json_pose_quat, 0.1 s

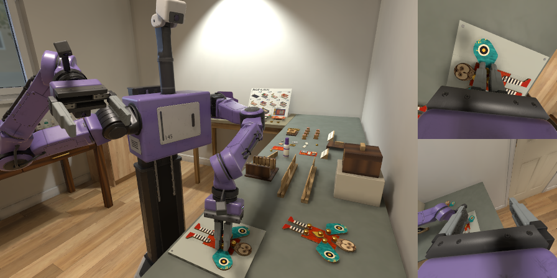R 430 -371 383, 87 11 -48, 13 -99 -1, 94. L 533 -151 31, 11 -18 -98, -86 -50 0, 12. Base. Camera 897 -481 472, -74 60 -29, 64 77 -4
{"right": {"position": [0.430, -0.371, 0.383], "rotation": [0.035, -0.859, -0.053, -0.507], "gripper": 0.094}, "left": {"position": [0.533, -0.151, 0.031], "rotation": [0.053, 0.862, -0.496, 0.092], "gripper": 0.012}, "base": [0.000, 0.000, 0.000]}

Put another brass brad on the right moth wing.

{"left": {"position": [0.533, -0.151, 0.030], "gripper": 0.022}}
